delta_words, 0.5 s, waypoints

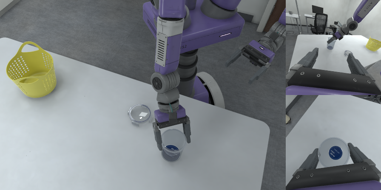R 104 831 422, 15 82 -56, -96 -1 -28, 90. L 344 710 640, -74 25 -62, -64 -2 77, 94. Camera 954, 0 80 60, 100 0 0

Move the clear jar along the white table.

R left 34 down 21 away 33 tipaway 0 close 10 L left 87 down 69 near 54 tipnear 1 cw 1
